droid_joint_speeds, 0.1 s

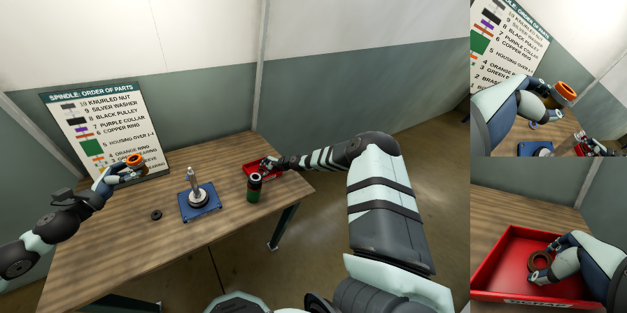R joints 115 34 2 82 -26 -2 -6, 609 -286 15, 10 56 -82, 99 -17 0, 35, tips 14 1 105, 14 59 104, 5 38 53, -8 36 47. L joints 115 79 49 124 -15 5 -6, 518 180 256, 27 -96 -3, -96 -27 0, 31, tips 13 -15 105, 20 -59 105, 5 -59 105, -8 -36 47. Torso joints 715. Base. Camera 134 -20 604, 70 -19 -69, -26 -97 0

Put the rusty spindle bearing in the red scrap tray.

[-0.01, 0.00, 0.00, -0.01, 0.00, -0.01, 0.00, 0.40, -0.008, -0.012, 0.000, 0.001, 0.064, -0.001, 0.000, 0.000, 0.030, 0.000, -0.010, 0.030, 0.00, -0.01, 0.00, -0.01, 0.00, 0.00, 0.00, 0.80, 0.000, 0.000, 0.000, 0.000, 0.000, 0.000, 0.000, 0.000, 0.000, 0.000, 0.000, 0.000, 0.000, 0.000, 0.000, 0.00]
